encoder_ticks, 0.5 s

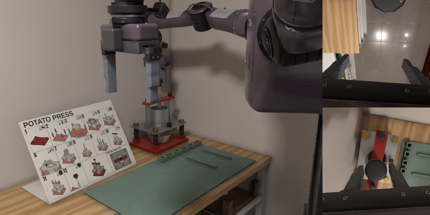R joints 104 53 -132 29 -81 17 -5, 475 -690 321, -9 -22 -97, -94 34 0, 51. L joints 167 51 -143 123 -81 41 -165, 378 278 482, 0 0 -100, -78 62 0, 110. Torso joints 928. Base. Camera 231 876 615, 14 -96 -26, -99 -14 -1
3235,2649,542,2380,1127,2244,1996,51,3947,2633,416,3452,1121,2513,174,110,928,0,0,2048

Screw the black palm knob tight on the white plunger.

3388,2816,527,2635,1211,2143,1610,51,3946,2632,416,3451,1121,2513,174,110,928,0,0,2048
